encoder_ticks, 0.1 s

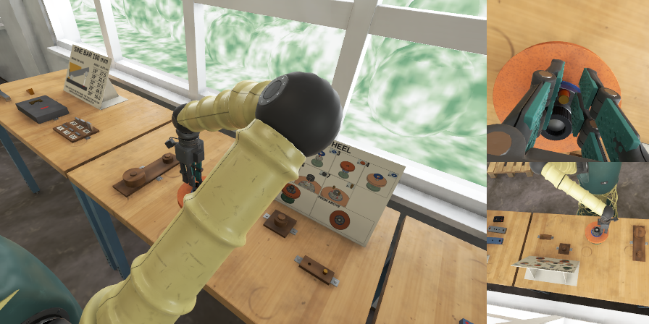R joints 142 27 41 114 -51 -61 -19, 649 -100 146, 0 0 -100, 96 -27 0, 20. Torso joints 569. Base. Camera 49 -470 760, 75 24 -61, 34 -94 5
3663,2358,2515,3342,1471,1357,1831,20,569,0,0,2048

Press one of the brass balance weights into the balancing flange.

3658,2358,2513,3344,1465,1363,1835,20,569,0,0,2048
